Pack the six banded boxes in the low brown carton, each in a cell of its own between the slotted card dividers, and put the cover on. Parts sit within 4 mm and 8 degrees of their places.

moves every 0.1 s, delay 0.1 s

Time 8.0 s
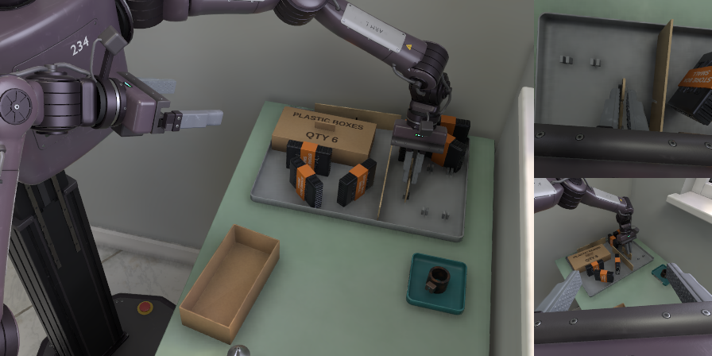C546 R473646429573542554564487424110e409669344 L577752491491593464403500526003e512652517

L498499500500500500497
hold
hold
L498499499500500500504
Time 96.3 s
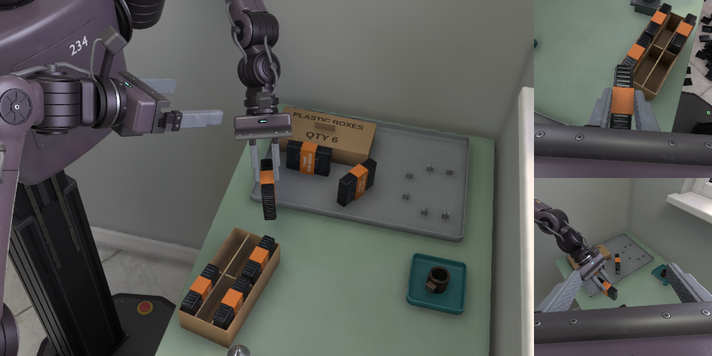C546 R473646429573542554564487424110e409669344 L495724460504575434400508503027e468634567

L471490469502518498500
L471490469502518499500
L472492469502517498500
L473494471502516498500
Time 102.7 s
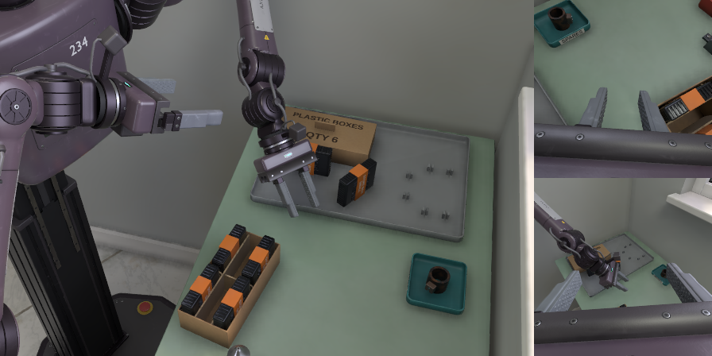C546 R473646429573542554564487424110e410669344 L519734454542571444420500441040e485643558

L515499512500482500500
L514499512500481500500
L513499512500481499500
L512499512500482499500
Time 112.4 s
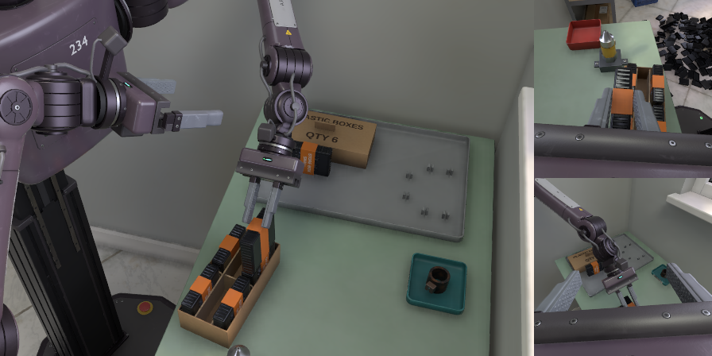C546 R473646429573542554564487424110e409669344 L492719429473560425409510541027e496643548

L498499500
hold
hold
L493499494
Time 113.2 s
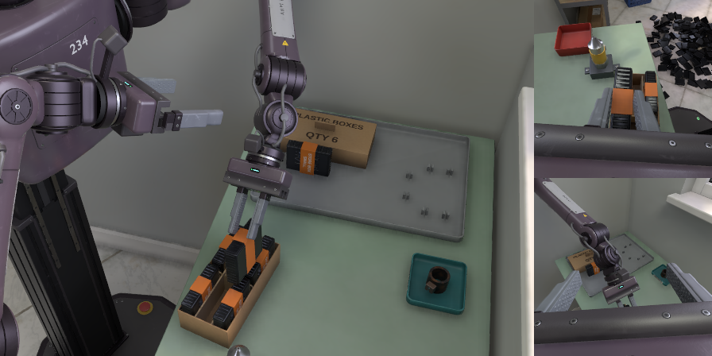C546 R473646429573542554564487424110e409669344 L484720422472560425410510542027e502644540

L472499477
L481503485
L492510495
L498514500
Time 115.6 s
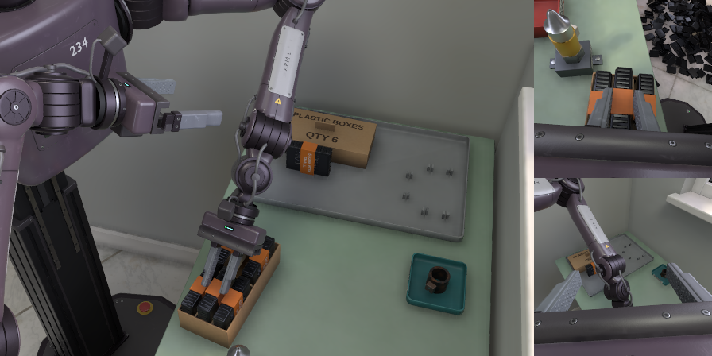C546 R472646429573542554564487424110e410669344 L474742411469571437410500544027e512652517

L499500500
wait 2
L499499501500500500510
L499499501500500500505
L499499500
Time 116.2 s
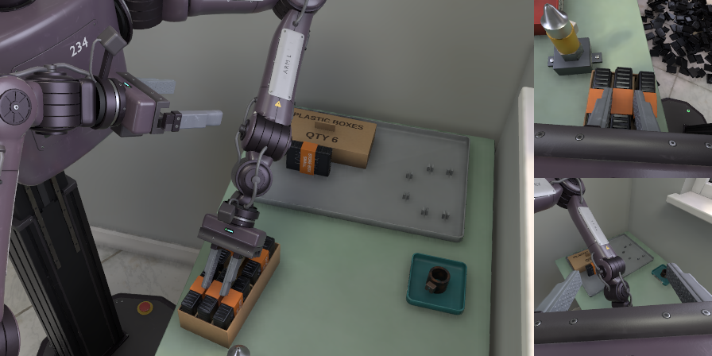C546 R472646429573542554564487424110e410669344 L475742411469571436410500544027e512652517

hold
L499499500
hold
hold
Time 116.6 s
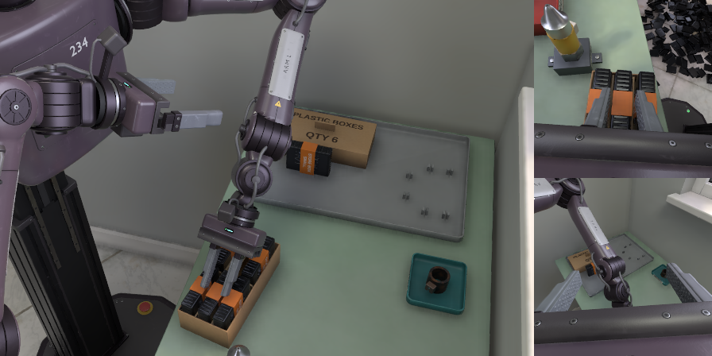C546 R472646429573542554564487424110e410669344 L475742411469571436410500544032e512652517

hold
L501485502500499500508
L504473507500496500500
L512481518500491500500
L521493530500485500500
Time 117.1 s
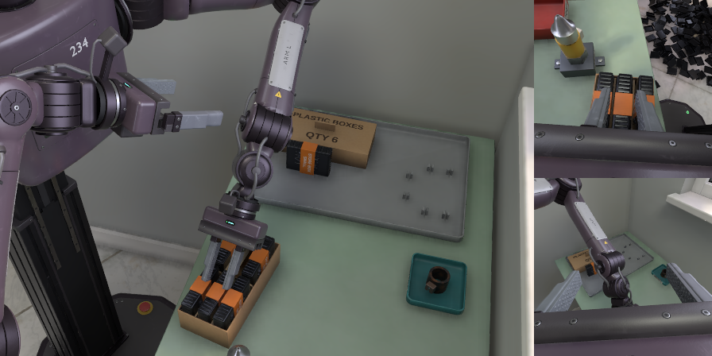C546 R473646429573542554564487424110e410669344 L476735413472571435408500540038e510649525

L525498535500482500500
L525500535500482500500e477494540
L525500535500483500500e475493536
L526500534500483500500
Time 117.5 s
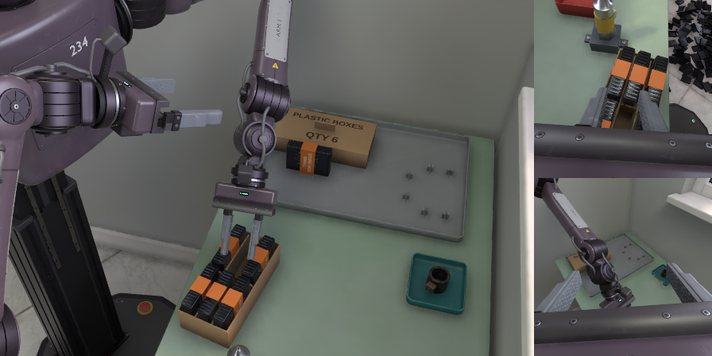C546 R473646429573542554564487424110e410669344 L488734429490571430401500514040e499646545

L526500534500482499500
L525500535500482500500
L524499536500482500500
L523499536500482500500
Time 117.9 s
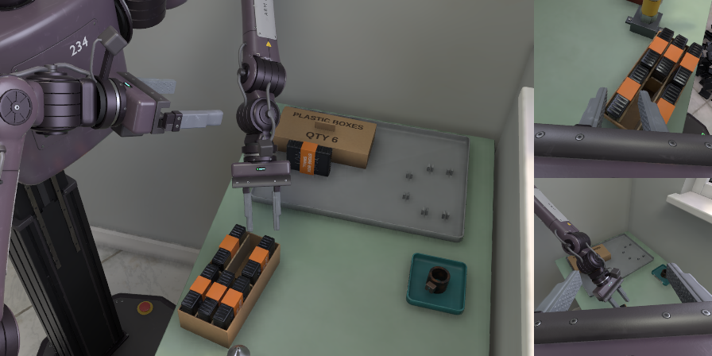C546 R473646429573542554564487424110e409669344 L500734445509571430401500487040e485643558

L523500535500482500500
L522500535501482499500
L520499535501483499500
L518499535500483500500
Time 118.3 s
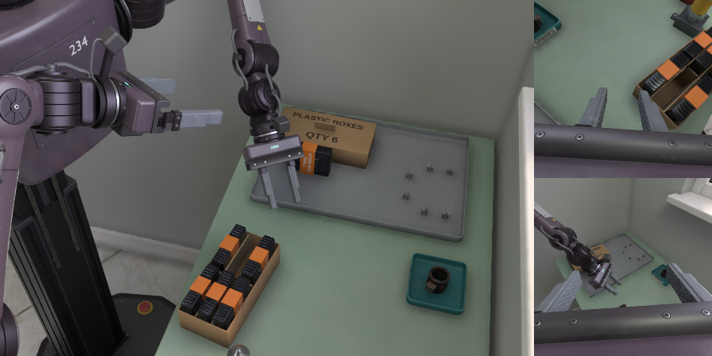C546 R473646429573542554564487424110e409669344 L510734461529571436408501460040e472639565

L516500536500482500500
L513500536500482500500
L512499535500482500500
L510499535500482500500e478495507
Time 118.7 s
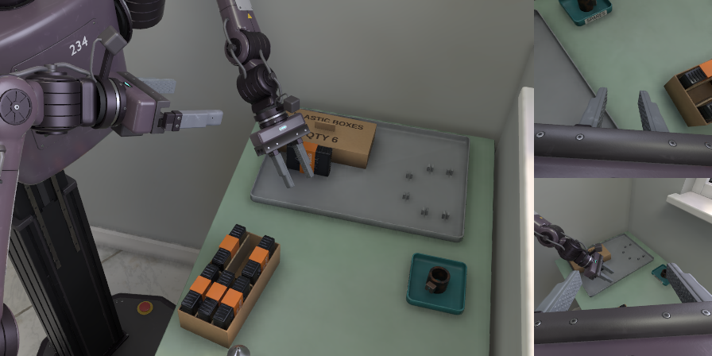C546 R473646429573542554564487424110e409669344 L517734477545571445423500437040e462635569

L507499535500482499500
L504499535500482499500e486491503
L501500535500482500500e493488500
L501500535500482500500
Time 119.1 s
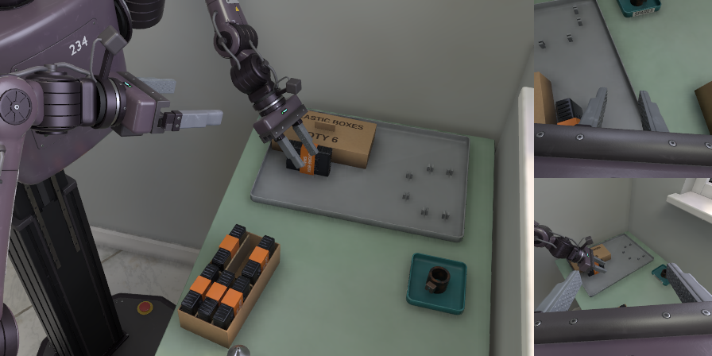C546 R472646429573542554564487424110e409669344 L520734493558571460443500418040e455631570

L501501534500483500500e498491498
L500503533500483500500e506490497
L500507527501487499500e514495496
L500509518501491499500e518499496
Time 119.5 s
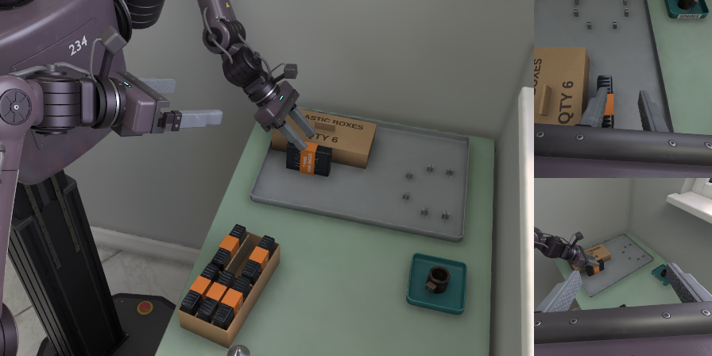C546 R472646429573542554564487424110e409669344 L521736508566571476466500406040e456628570

L499506508500495500500
hold
hold
hold
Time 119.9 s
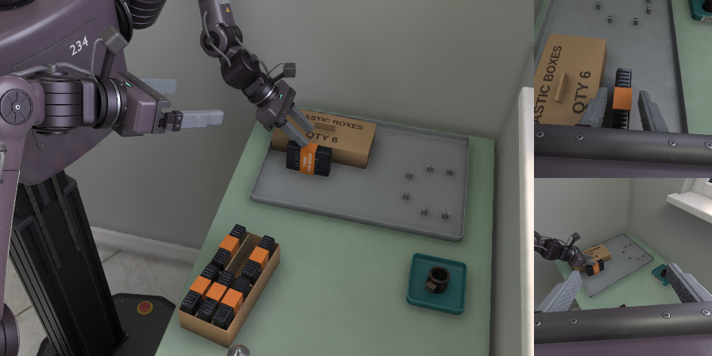C546 R473646429573542554564487424110e409669344 L521738511568571480472500404040e459628569

hold
L507506498e514505497
L514512496e526509493
L511511496
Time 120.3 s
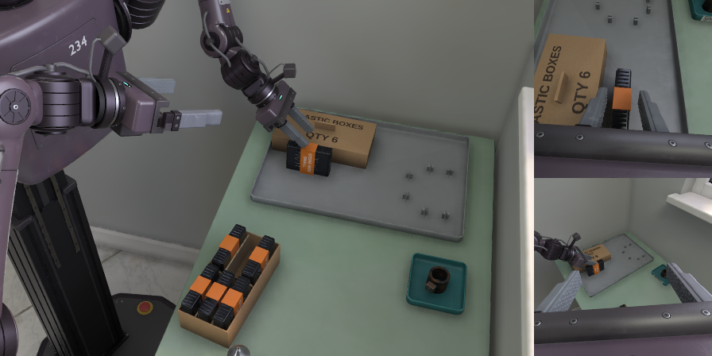C546 R472646429573542554564487424110e409669344 L523740511568571480472500404040e465630567

L505507498500500500496
L501504499
L499503500
hold
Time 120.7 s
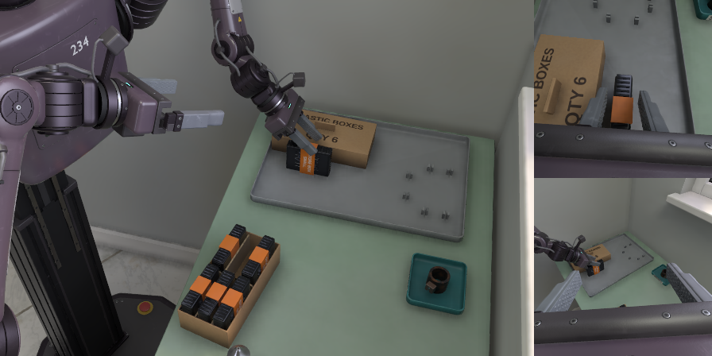C546 R473646429573542554564487424110e409669344 L526744510568571480472500404040e468632567

L499500499500500500496
L499499499500500500496
L499499499500500500496
L498499500500500500496
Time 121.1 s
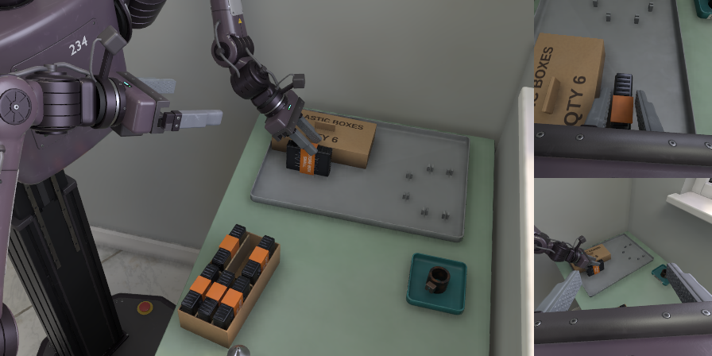C546 R473646429573542554564487424110e409669344 L526744510568571480472500404030e468632566

L498499500500500500496
L499499500500500500496
hold
L499499500500500499496
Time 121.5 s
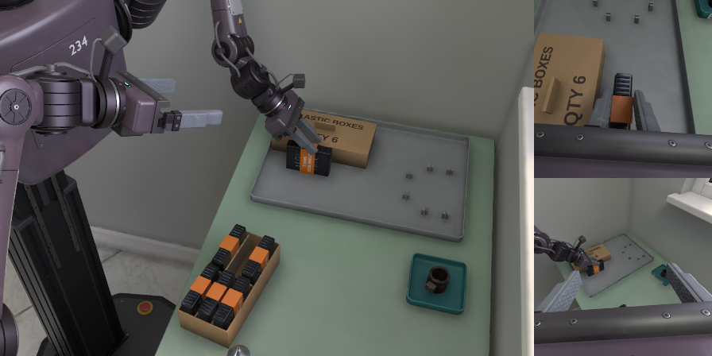C546 R472646429573542554564487424110e409669344 L526744510568571480472500404027e468632566

hold
hold
L498483500
L498468498500501500500
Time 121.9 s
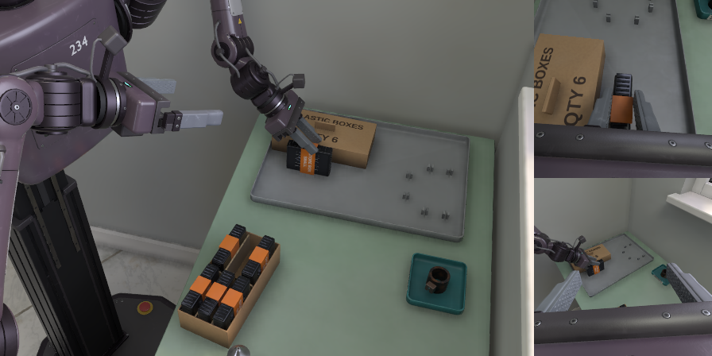C546 R473646429573542554564487424110e409669344 L527741510568570480472500404027e466630567

L495465490501507500500
L494470481502513500500e476484503
L494480476502516499500
L494489474501518499500
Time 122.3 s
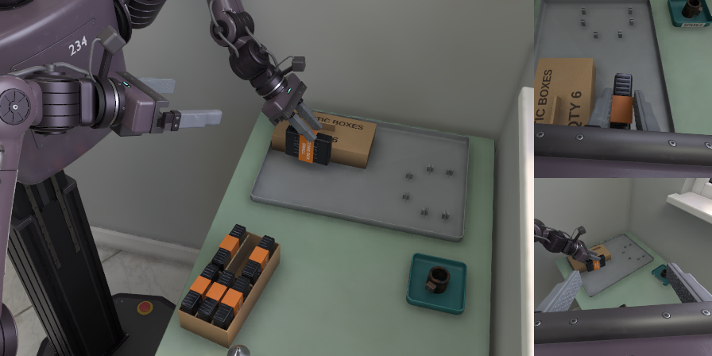C546 R472646429573542554564487424110e409669344 L525729502564571471456503410027e456623568

L493494474501519500500
L493495474502518500500
L492494474502518499500
L491494474502518499500
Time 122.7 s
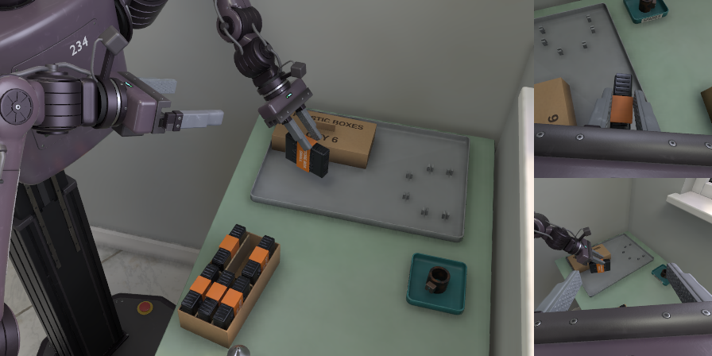C546 R473646429573542554564487424110e409669344 L522727491554571456433505426027e458622568

L490494473502518499500
L490494474502518500500e506508500
L490494475501518500500e507507500
L489494474501519499500e512505498
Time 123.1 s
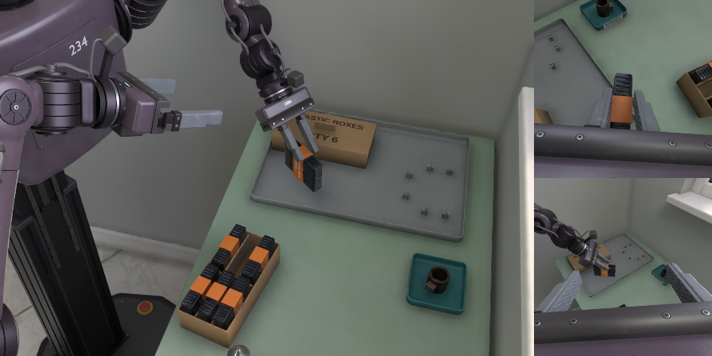C546 R473646429573542554564487424110e409669344 L519724479540572444415507448027e461624568

L487494475502519499500e513508496
L486494475502518499500
L484494475502518500500
L482494474502518500500
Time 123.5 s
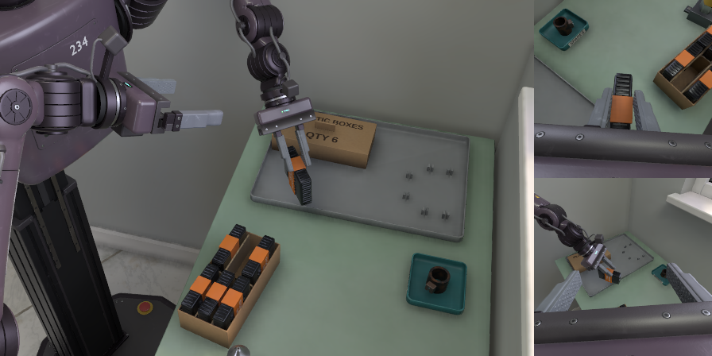C546 R473646429573542554564487424110e409669344 L513722468524574437404509474027e467627566

L481494475502518499500
L479494475502518499500
L476494475502518500500
L474494475502518500500
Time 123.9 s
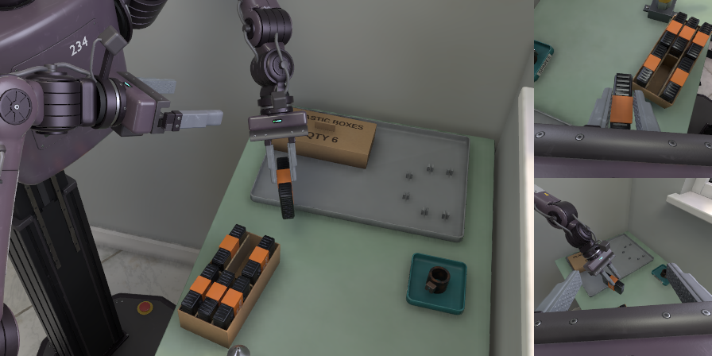C546 R473646429573542554564487424110e409669344 L504720457506576435401510503027e474632564

L473494476502518499500
L472495476502518499500
L472496476502518500500
L473498477501518500500
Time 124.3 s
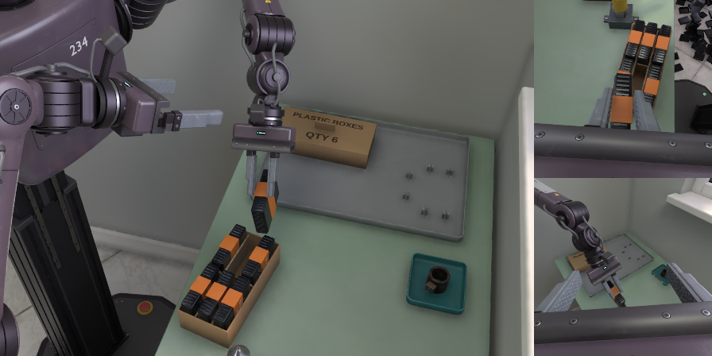C546 R473646429573542554564487424110e410669344 L492718446489578438405510530027e484640558

L479503482501514499500
L485507488501509499500
L491506494501504500500
hold
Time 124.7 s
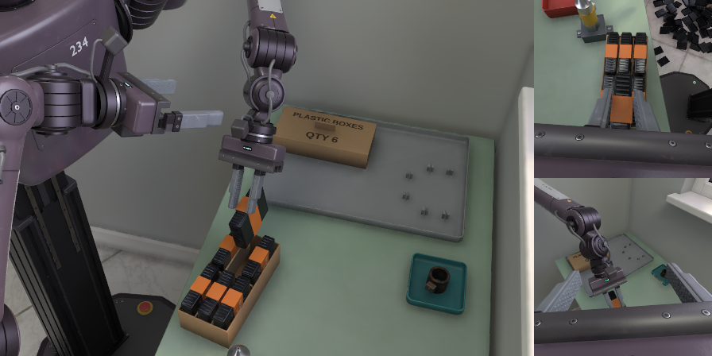C546 R473646429573542554564487424110e410669344 L486720440480579442411510545027e491646552

L498499500500500500500
hold
L498499499
L497500493
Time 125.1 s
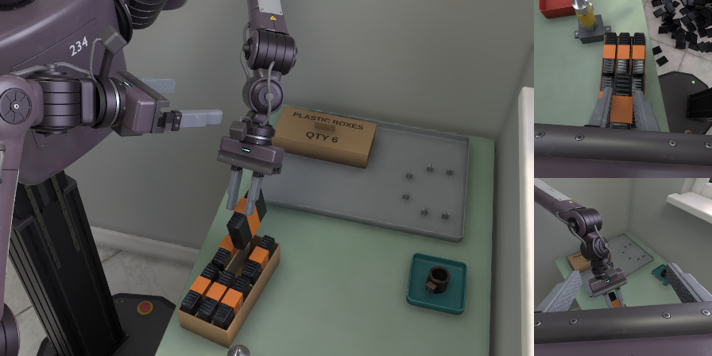C546 R473646429573542554564487424110e410669344 L486720440480579442411510545027e492646552

L495500487
L494500485
L493501485
L495506491e509504488
